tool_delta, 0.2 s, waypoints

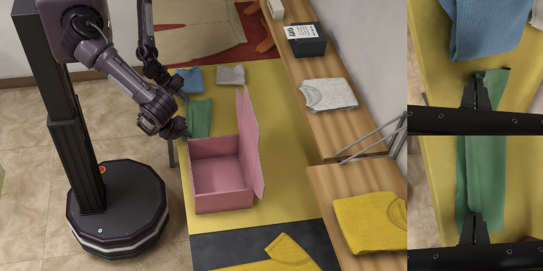R -78 1375 1214, 58 77 28, 79 -61 4, 2. L -90 1375 1427, 64 77 -6, 77 -64 6, 2. Base. Camera 1397, -1 75 66, 100 1 0

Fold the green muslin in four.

R500497497500500500498 L501500500500500500499 B500500500
